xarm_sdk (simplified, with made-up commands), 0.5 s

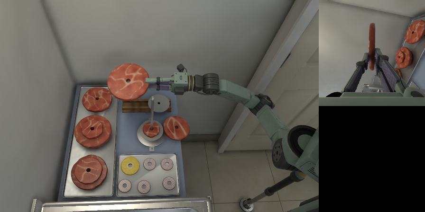R 804 128 302, 75 66 -1, 9 -12 -99, 15. Base. Camera 388 591 1089, 33 -43 -84, -75 -66 4
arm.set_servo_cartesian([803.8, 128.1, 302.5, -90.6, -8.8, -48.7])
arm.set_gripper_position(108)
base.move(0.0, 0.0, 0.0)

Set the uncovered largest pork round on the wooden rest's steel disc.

arm.set_servo_cartesian([785.9, 64.0, 197.0, -86.5, -8.9, -50.1])
arm.set_gripper_position(72)
base.move(-0.2, -0.1, 0.0)
